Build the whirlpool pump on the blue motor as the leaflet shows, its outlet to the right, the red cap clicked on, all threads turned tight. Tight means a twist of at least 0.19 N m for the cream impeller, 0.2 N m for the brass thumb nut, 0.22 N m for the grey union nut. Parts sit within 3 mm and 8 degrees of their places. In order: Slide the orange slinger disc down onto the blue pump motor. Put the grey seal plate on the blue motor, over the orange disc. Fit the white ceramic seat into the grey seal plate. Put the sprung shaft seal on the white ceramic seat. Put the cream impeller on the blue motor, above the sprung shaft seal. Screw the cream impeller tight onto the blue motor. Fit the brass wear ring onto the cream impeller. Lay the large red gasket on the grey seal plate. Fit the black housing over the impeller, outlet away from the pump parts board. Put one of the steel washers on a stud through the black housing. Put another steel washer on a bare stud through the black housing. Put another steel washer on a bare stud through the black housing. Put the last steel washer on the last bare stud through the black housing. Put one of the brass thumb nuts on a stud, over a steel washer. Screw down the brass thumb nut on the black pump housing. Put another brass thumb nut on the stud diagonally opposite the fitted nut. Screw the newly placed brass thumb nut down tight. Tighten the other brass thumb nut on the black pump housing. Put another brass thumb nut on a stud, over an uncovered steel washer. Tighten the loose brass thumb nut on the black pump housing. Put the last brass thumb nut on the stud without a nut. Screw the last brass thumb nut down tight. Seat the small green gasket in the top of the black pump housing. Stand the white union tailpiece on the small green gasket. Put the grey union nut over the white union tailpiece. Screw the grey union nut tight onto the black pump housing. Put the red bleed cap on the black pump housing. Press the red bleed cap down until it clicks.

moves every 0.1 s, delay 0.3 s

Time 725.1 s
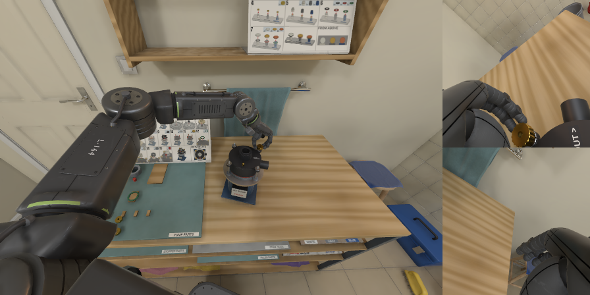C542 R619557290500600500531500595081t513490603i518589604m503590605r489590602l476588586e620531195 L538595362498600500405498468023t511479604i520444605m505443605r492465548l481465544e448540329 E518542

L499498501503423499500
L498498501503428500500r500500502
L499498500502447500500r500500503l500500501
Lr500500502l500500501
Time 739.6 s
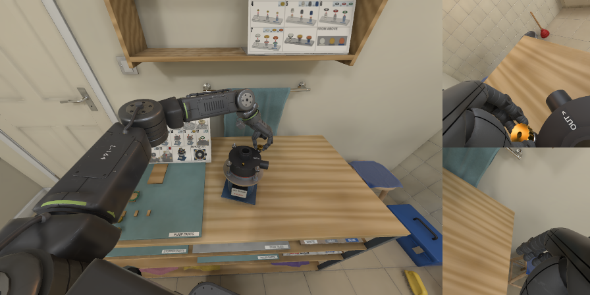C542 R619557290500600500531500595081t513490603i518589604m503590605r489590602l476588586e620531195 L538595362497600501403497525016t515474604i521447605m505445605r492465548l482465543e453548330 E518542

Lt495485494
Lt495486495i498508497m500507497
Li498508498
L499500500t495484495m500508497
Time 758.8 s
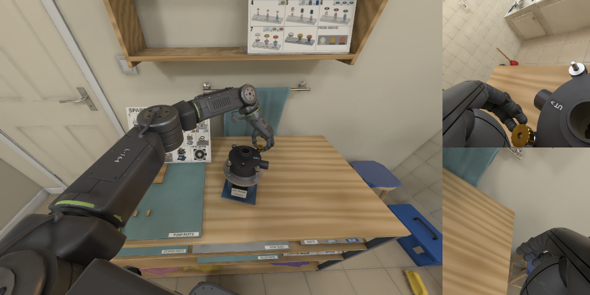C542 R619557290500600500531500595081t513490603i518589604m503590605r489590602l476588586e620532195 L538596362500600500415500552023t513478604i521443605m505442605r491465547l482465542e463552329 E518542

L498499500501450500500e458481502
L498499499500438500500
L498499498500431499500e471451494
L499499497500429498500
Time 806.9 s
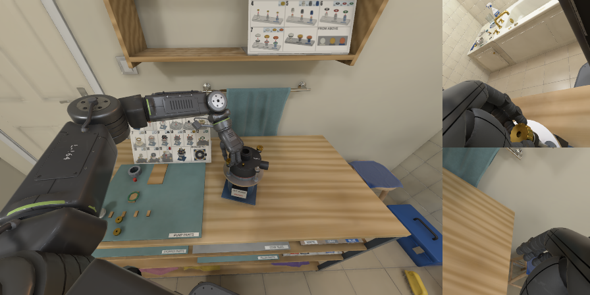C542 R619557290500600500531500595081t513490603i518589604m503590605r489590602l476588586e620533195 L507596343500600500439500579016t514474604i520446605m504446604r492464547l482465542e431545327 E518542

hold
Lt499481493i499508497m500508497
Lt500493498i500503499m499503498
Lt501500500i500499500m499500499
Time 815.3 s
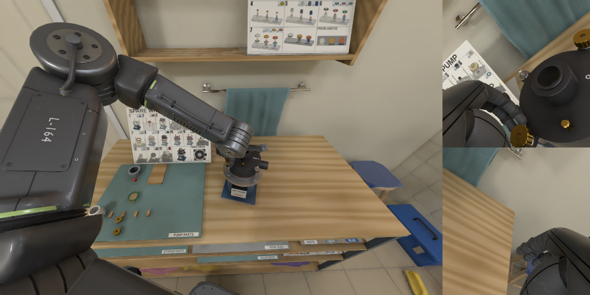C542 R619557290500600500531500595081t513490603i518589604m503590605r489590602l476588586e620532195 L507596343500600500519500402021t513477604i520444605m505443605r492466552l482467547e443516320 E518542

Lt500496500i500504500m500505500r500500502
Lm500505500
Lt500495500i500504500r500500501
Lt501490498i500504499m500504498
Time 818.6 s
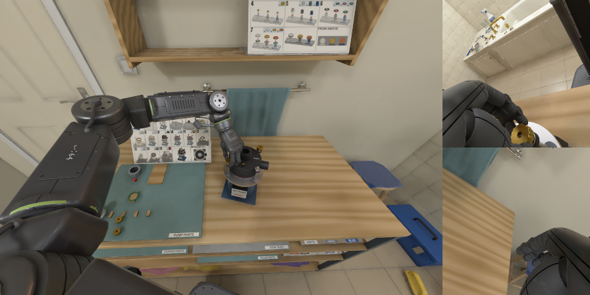C542 R619557290500600500531500595081t513490603i518589604m503590605r489590602l476588586e620532195 L507596343500600500441500581017t512475604i520446605m505446605r492464547l482465543e432545327 E518542

Lt500501500i499498500m500498500
Lt500502500i499497500m500497500
Lm500497500
Li500499500
Lt500501500r500500502l500500502
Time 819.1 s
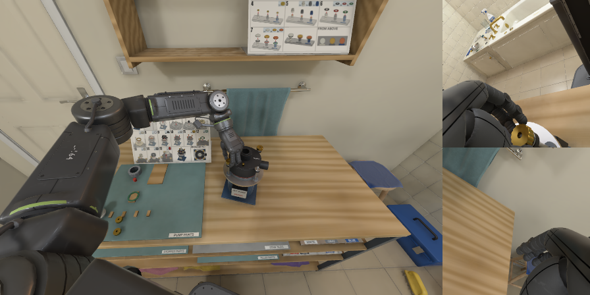C542 R619557290500600500531500595081t513490603i518589604m503590605r489590602l476588586e620532195 L507596343500600500441500581022t512478605i520443605m504444605r492464547l482465543e432545327 E518542

Lm501500500r500501503l500501503
L499500499500496500500r500502506l500502505
L499500499500484500500l500501503e488495496
L499500499501468500500t501500500r500500503l500500503
L499499499501450500500r500500502l500500502
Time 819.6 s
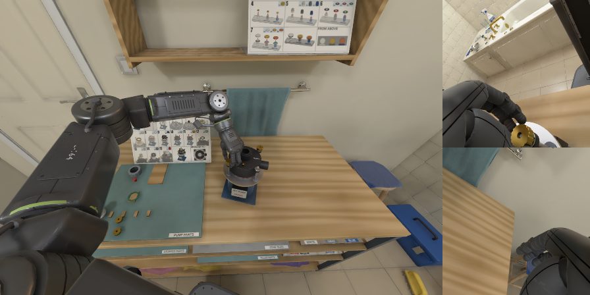C542 R619557290500600500531500595081t513490603i518589604m503590605r489590602l476588586e620532195 L507596343500600500441500581025t512479605i520442605m504442605r492465549l482466544e432545327 E518542

L498499499501437500500r500500502e458481481
L498499499500429499500
L499499499500426498500l501500501
L500498498500429497500r500500501
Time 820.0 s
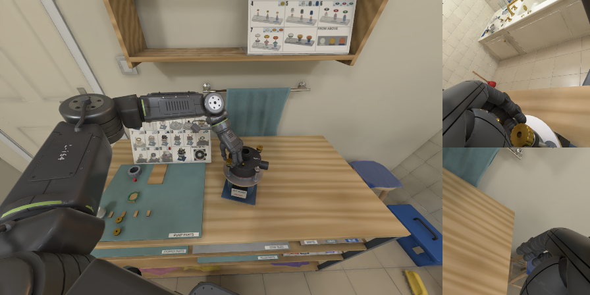C542 R619557290500600500531500595081t513490603i518589604m503590605r489590602l476588586e620532195 L507596343499600501423499563025t513479605i520442605m505442605r492466553l482467548e427543325 E518542

L500498497500434497500e494469487
L500498497500435498500e500488496
L500498498501432498500
L501498500502427498500
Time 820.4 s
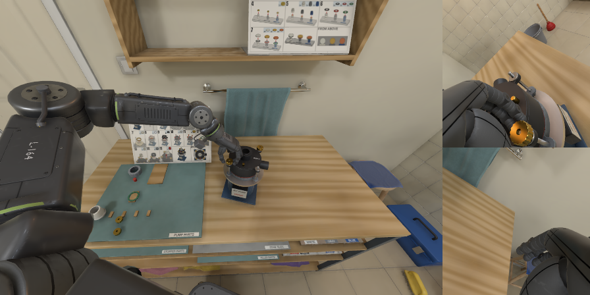C542 R619557290500600500531500595081t513490603i518589604m503590605r489590602l476588586e621532195 L507597344497600500400497493025t513479605i520442605m505442605r492466555l482467549e417534319 E518542

L501497502503424498500e541490514
L501497501503423499500e559477513
L501497500503423500500e575460505
L500498500503439501500e569459499
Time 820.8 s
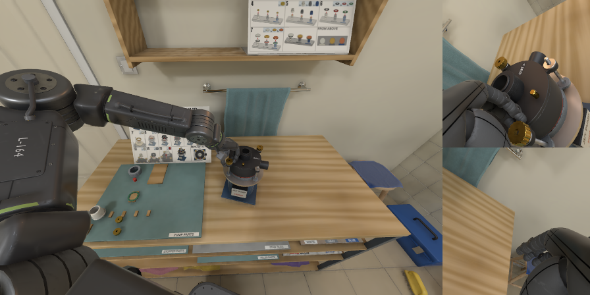C542 R619557290500600500531500595081t513490603i518589604m503590605r489590602l476588586e620532195 L507597343498600497429496430026t513479605i520441606m505441606r492466556l482467550e419530319 E518542

L499497500503461501500
hold
hold
hold
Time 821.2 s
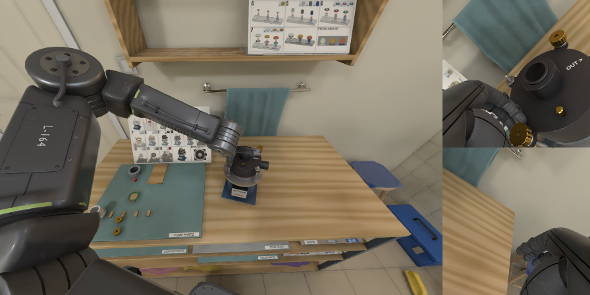C542 R619557290500600500531500595081t513490603i518589604m503590605r489590602l476588586e620532195 L507596343501600498499498400025t513479605i520442605m505442605r492466556l482467550e437521321 E518542

hold
Lt500498500i500502500m500502500
Lm500501500
Lt501487497i499506499m500506498r500500499
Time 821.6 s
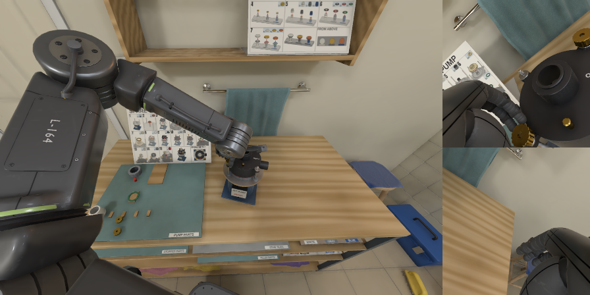C542 R619557290500600500531500595081t513490603i518589604m503590605r489590602l476588586e620533195 L507596343500600500515500401025t513479605i520442605m505442605r492466556l482467550e442518321 E518542

Lt502474490i498512496m499512495r500500497l500500498
Lt505464482i498518493m499517492
Lt505464481
Li498518493m500516493r500500498l501500498
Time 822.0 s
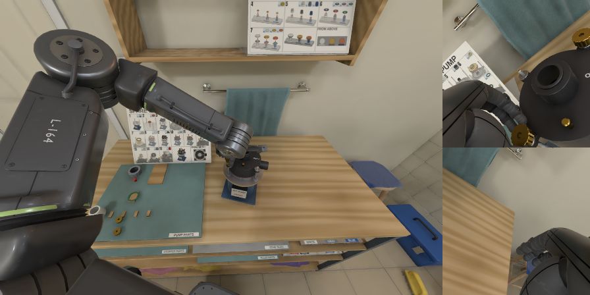C542 R619557290500600500531500595081t513490603i518589604m503590605r489590602l476588586e620533195 L507596343500600500516500401021t513477605i520444605m505444605r492466556l482467550e442518321 E518542

L499499501500508500500t505466482m500515493r500500498e497494496
L499499501500519500500t505468484i496516494m500514494r500500498l501500498
L499499501500538500500t504471487i497514495m499512495r500500498l500500498
L499500500500555500500t504476490i497511496m500509496r500500498e446522498
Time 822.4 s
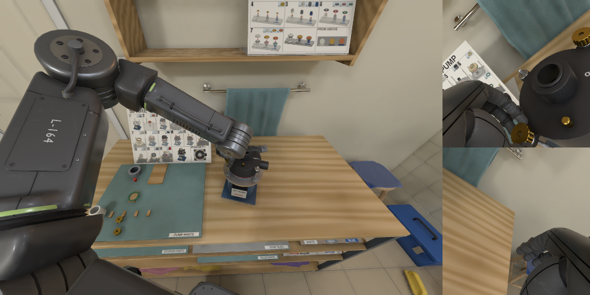C542 R619557290500600500531500595081t513490603i518589604m503590605r489590602l476588586e620533195 L507596343500600500515500401015t512474604i521446605m505447604r492466553l482467547e443518321 E518542

L499500500500567499500t503479492i499509497m500508497r500500498l500500498e435532497
L498500500500573499500t503482494i498508498m500506498r500499498e436538495
L499500499500573499500t503483495l500499499
L499500499501571499500t502482494i499509497l500499499e465526494
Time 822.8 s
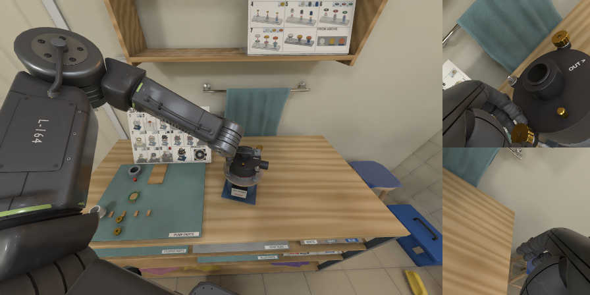C542 R619557290500600500531500595081t513490603i518589604m503590605r489590602l476588586e620533196 L507596343499600499485499401016t512475604i520446605m505447604r492466550l482467545e435518320 E518542

L500500500501568498500t502480493i499512496m500508497r499499499
L500500500501566497500t501479492i499513496m500509497l500499499
L500499500500567497500t502475490i498514496m500511496
L500499500499570497500t503474488i498514495m500511495r500499499
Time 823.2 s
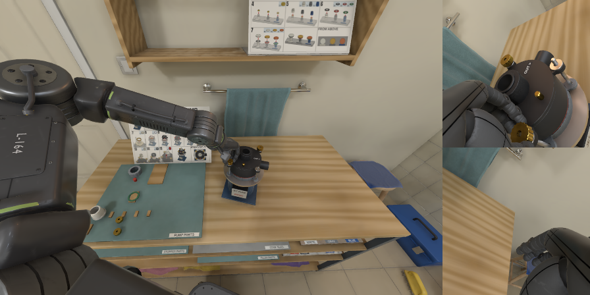C542 R619557290500600500531500595081t513490603i518589604m503590605r489590602l476588586e621533195 L507596343497600498421497439017t514474604i519444605m505446605r492466548l482466544e419527318 E518542

L500500499498574498500t502474489
L500500498498576498500t502476490m500510496e540529522
L500499498498574498500e550517521
L500499497498555498500
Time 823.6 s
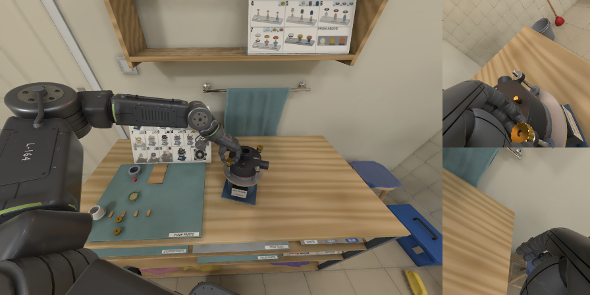C542 R619557290500600500531500595081t513490603i518589604m503590605r489590602l476588586e621533195 L507596344497600501400497504016t513474604i520445605m505446604r491465547l482465543e417538320 E518542

L499499497498533498500t501477490
L499499497499515499500
Lt501477491i498513496m500508497
Lt501477491
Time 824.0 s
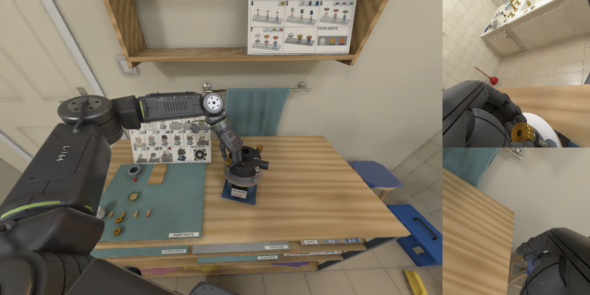C542 R619557290500600500531500595081t513490603i518589604m503590605r489590602l476588586e620533195 L507596344499600501430499571016t514474604i520445605m505447604r491464547l482465543e429545326 E518542

hold
Lt501482494i499509497m500507497
Lt500494498i500503499m500502499
Lt500501500i500499500m500499500
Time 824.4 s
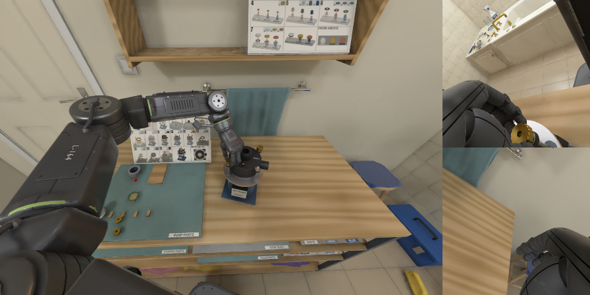C542 R619557290500600500531500595081t513490603i518589604m503590605r489590602l476588586e620533195 L507596343500600500440500580016t513475604i519445605m504447604r491464547l482465543e431545327 E518542

Lt500501500
Lt500501500i500498500m500498500
Lt500501500i500497500m500497500
Li500498500
Li500501500m500499500
L499500500500497500500t501500499
L499500500500486500500e491496497
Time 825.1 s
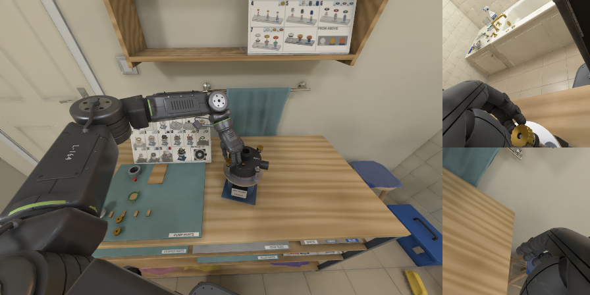C542 R619557290500600500531500595081t513490603i518589604m503590605r489590602l476588586e620533195 L507596343500600500440500580023t512479604i519442605m504444605r491464547l482465543e432545327 E518542

L499500500500472500500
L498500499500454500500
L498500499500439500500e459483482
L498499499500429500500
L499498499501426499500e472459478
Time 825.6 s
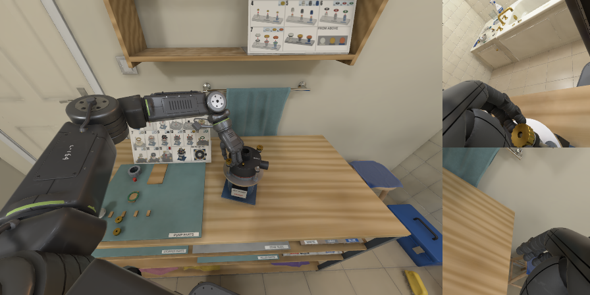C542 R619557290500600500531500595081t513490603i518589604m503590605r489590602l476588586e620532195 L507596343500600500431500573023t513479604i519444605m504443605r491464547l482465543e429544326 E518542

L499498499501428498500t500500501
L500498497501433497500e493465486
L500498497500435497500e498488495
L500498498501432497500e507502504
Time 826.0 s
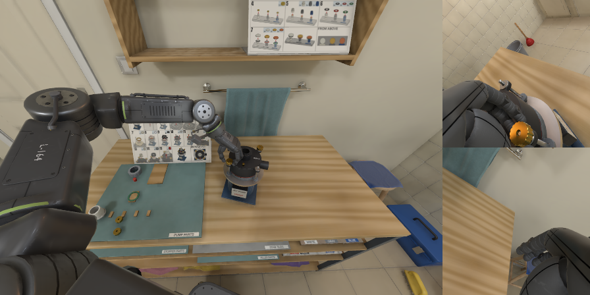C542 R619557290500600500531500595081t513490603i518589604m503590605r489590602l476588586e621533195 L507597344497600500401497513023t513479604i519443605m504443605r491464547l482465543e419538321 E518542

L500498500501427498500
L500497502503424498500i499502500e540494515
L501497501503422498500i499503499e559475512
Re499497500 L501497500503422499500m500501500e577456504
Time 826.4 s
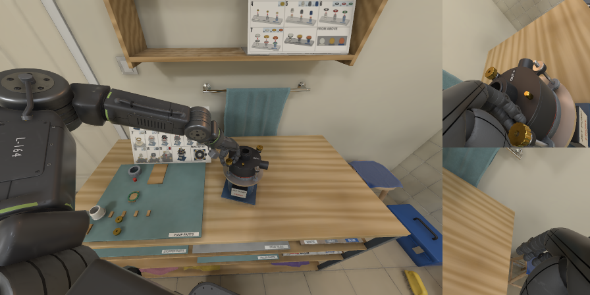C542 R619557290500600500531500595081t513490603i518589604m503590605r489590602l476588586e620533195 L507597343497600498416497446024t513479604i519443605m504442605r491464547l482465543e417530318 E518542

L500498500503434500500e575453496
L498497500503456501500
hold
Li501499501
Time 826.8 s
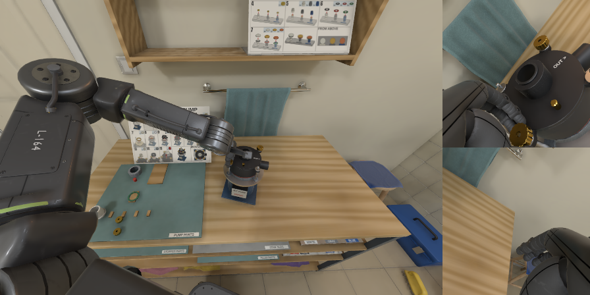C542 R619557290500600500531500595081t513490603i518589604m503590605r489590602l476588586e621533195 L507597343501600498481498402023t513479605i519444605m504443605r491464547l482465543e431525322 E518542

L497499500500497501500
hold
hold
hold
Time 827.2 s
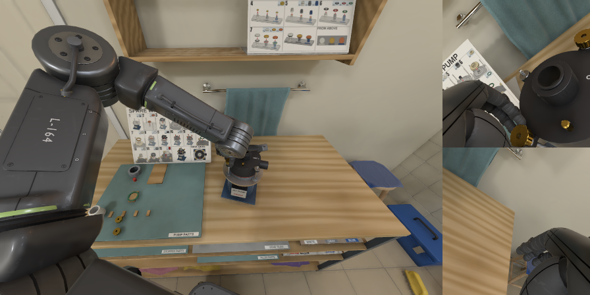C542 R619557290500600500531500595081t513490603i518589604m503590605r489590602l476588586e620532195 L507596344501600500519500402022t513479605i519445605m504444605r491464547l482465543e443516320 E518542

L499500499t499499500i500504500m501504501r500502509l500502507
Lt500490498i500505499m501503499r500502508
Lt499497500i500502500m501501500r500501507
Lt500493498i500504499m500504498
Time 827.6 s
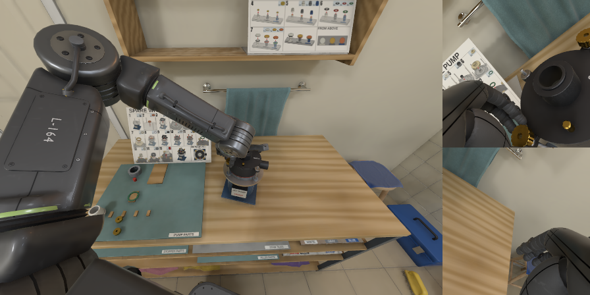C542 R619557290500600500531500595081t513490603i518589604m503590605r489590602l476588586e620532195 L507596344500600500519500402023t513479605i519444605m504444605r491464547l482465543e444516320 E518542

Lt502479493i499511497m499511496r500500499l501500499
Lt504467484i498517493m499517492r500500497l501500498
L498500499500506500500t504466484i497517493m499517492
L498499499500517500500t503468485l501500498
L498499500500534500500t503470486i497515494m500515493r500500498l501500498
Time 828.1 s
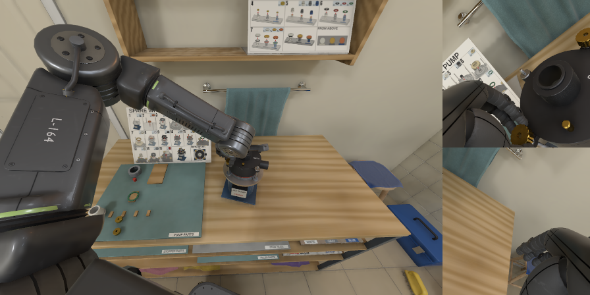C542 R619557290500600500531500595081t513490603i518589604m503590605r489590602l476588586e620532195 L507596343500600500519500402017t513476604i520448605m505446605r492466555l482467549e444516320 E518542

L498500499500552500500t502473488i498513495m501513494r500500498e450516498
L498500499500565499500t500476491i499512496m501511496r500500498l500500498e436529497
L498500499500573499500t499480493i499510497m501509497r500500498l500500498
L497500499500574499500t498483494i499509497m501508497r500500498
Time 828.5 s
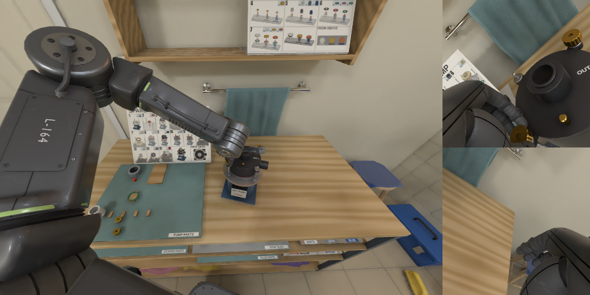C542 R619557290500600500531500595081t513490603i518589604m503590605r489590602l476588586e620532195 L507596343499600500500500400015t515475604i519448605m504448604r492466552l483467546e440517320 E518542

L497500499500570499500t498486496i499507498m501507498r500499498l500499499
L498500500501566499500t498489497i499506498m500506498l500499499
L498500501501564498500i499507498
L498500501501564497500m500508497r500499499l500499499
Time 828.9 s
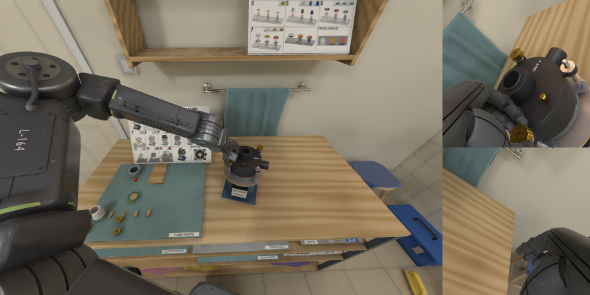C542 R619557290500600500531500595081t513490603i518589604m503590605r489590602l476588586e620532195 L507596343498600498432498427016t514475604i520447605m505446605r492466549l482467544e423524319 E518542

L498500501500566497500t500486496i499508498e504542515
L498500501499571497500t500483494i498509497m500509496
L499500500498574498500t500482494i498510497m500510496r499499499
L499500500498577498500t499483494e544527522
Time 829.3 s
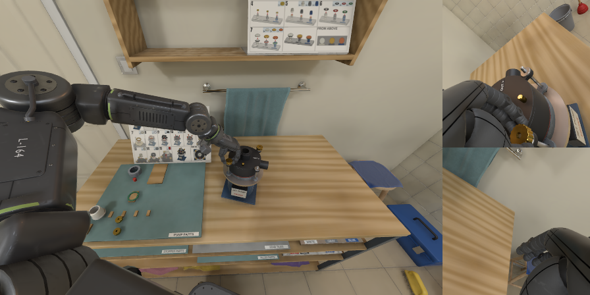C542 R619557290500600500531500595081t513490603i518589604m503590605r489590602l476588586e620532195 L507596344497600500401497485017t513476604i520447605m505446605r492465548l482466543e417531319 E518542

L499499499498564498500t499482494i498512496m499511496
L499499499498542498500
hold
hold
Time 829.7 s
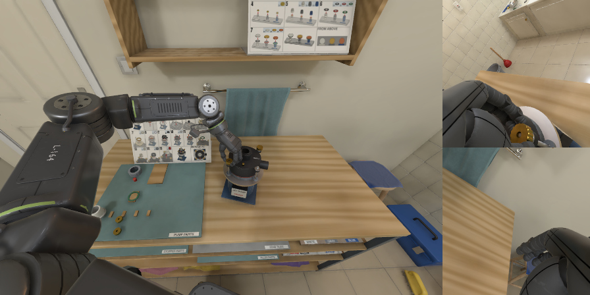C542 R619557290500600500531500595081t513490603i518589604m503590605r489590602l476588586e620532195 L507596344498600501418498558016t514475604i520446605m506446605r491464547l482465543e423542324 E518542

hold
Lt498483494i499510496m500509496
Lt498484495i499509497m500508497
Lt499492498i499504499m500504499
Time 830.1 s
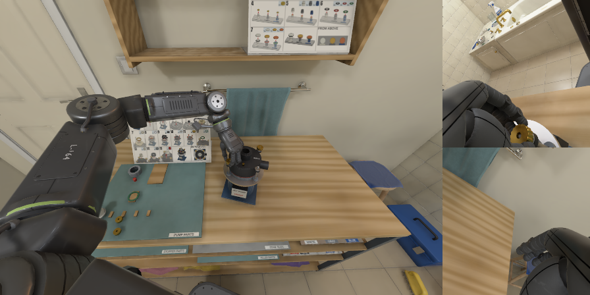C542 R619557290500600500531500595081t513490603i518589604m503590605r489590602l476588586e620532195 L507596343500600500436500577016t514475604i520447605m504446605r491464547l482465543e431544327 E518542

Lt501500500i499500500m500501500
Lt501501500i500499500m500499500
Lt500501500i500498500m500498500
Lt500502500i500498500m500498500
Lt500502500i500497500m500497500
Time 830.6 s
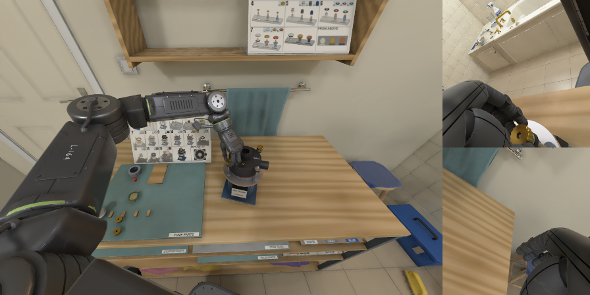C542 R619557290500600500531500595081t513490603i518589604m503590605r489590602l476588586e620532195 L507596343500600500436500577019t514477605i520446605m504446606r491464547l482465543e431544327 E518542

hold
Li500498500r500500501l500500501
Lt499500500l500501503
Lt499500500m501500500r500502505
L499500499500492500500r500501503l501501505
L499500499501479500500t499500500r501503504l500500503
L499500500501462500500r501502503e473491490
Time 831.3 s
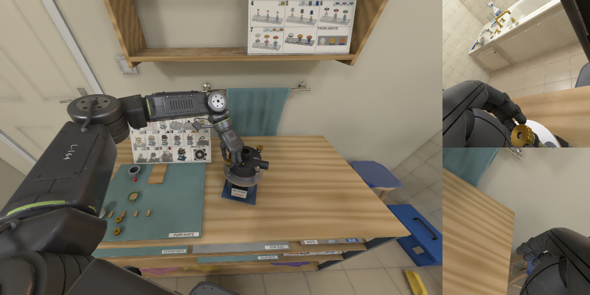C542 R619557290500600500531500595081t513490603i518589604m503590605r489590602l476588586e620532195 L507596343500600500436500577025t514479605i520442605m504442605r491464548l482466545e431544327 E518542

L498499500501449500500r500501503l500500501
L498498499500440499500r500499503l501501502
L498498499500436499500e470472481
L499498499500435498500
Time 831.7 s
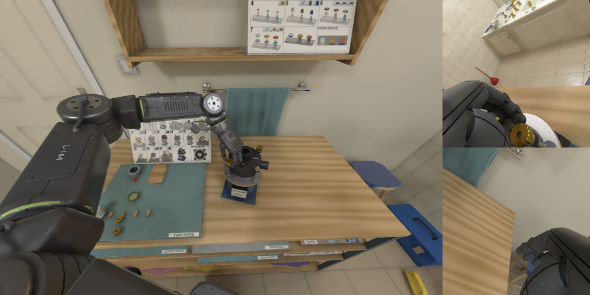C542 R619557290500600500531500595081t513490603i518589604m503590605r489590602l476588586e620532195 L507596343499600500420499560025t513479605i520442605m505442605r492467553l482466548e427544326 E518542

L500498499500438498500
L500499497500440498500e501463488
L500498497501440498500e504480495
L500498498501438498500
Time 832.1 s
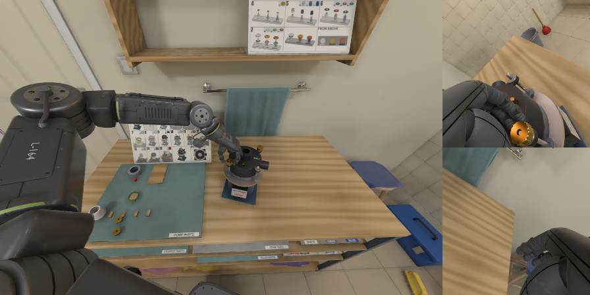C542 R619557290500600500531500595081t513490603i518589604m503590605r489590602l476588586e620532195 L507597344498600500400498498025t513479605i520442606m505442605r492466556l482467550e418536320 E518542

L501498500502436498500
L501498501502434498500
L501498501502433499500e546487512
L500498501502432500500e558477509
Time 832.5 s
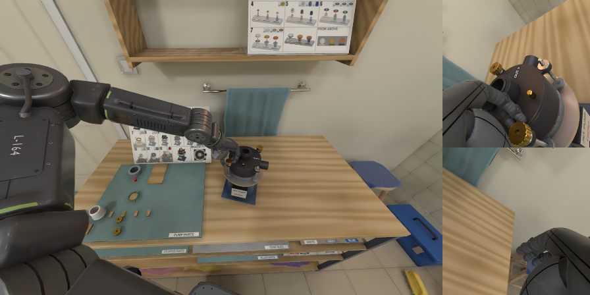C542 R619557290500600500531500595081t513490603i518589604m503590605r489590602l476588586e620532195 L507597343498600498421497439025t513479605i520442605m505442606r492466556l482467550e418528318 E518542

L500498500502433501500e572461500
L499498499502438501500e575455492
L499498499502456501500
hold
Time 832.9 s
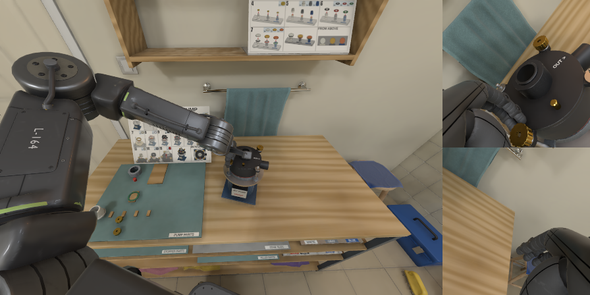C542 R619557290500600500531500595081t513490603i518589604m503590605r489590602l476588586e620532195 L507597343501600498479498402025t513479605i520442605m505442606r492466556l482467550e429525321 E518542

L498498500501489501500
L497499500
Le505497498
hold
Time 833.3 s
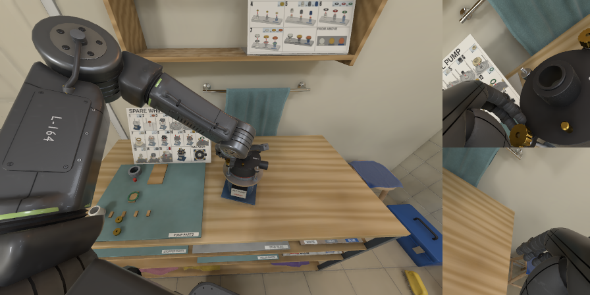C542 R619557290500600500531500595081t513490603i518589604m503590605r489590602l476588586e620532195 L507597343501600500524499403025t513479605i520442605m505442606r492466556l482467550e446514319 E518542

hold
hold
Lt500496500i500504500m500505500
Lt500493499i500503499m500504499
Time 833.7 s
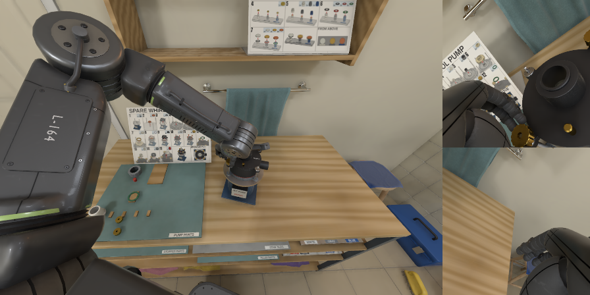C542 R619557290500600500531500595081t513490603i518589604m503590605r489590602l476588586e620532195 L507596343500600500526500404025t513479605i520442605m505442606r492466556l482467550e448513318 E518542

Lt500499500i500501500m500501500
Lt500497499i500502499m500502499
Lt501482495i499509498m499509497r500500498l500500499
Lt503469487i498516495m499516493l500500498
